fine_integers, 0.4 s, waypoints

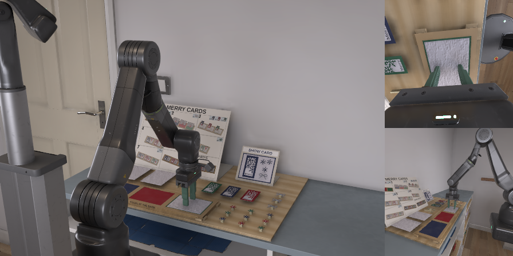R 497 -42 40, 0 0 -100, -100 0 0, 44. Base. Camera -761 -711 756, 85 44 -30, 46 -89 -2
49668,-4211,3993,-22226,22193,-13,4413,0,0,0

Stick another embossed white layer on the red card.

51813,-1137,6190,-24964,19071,4,10929,-1,16,-1
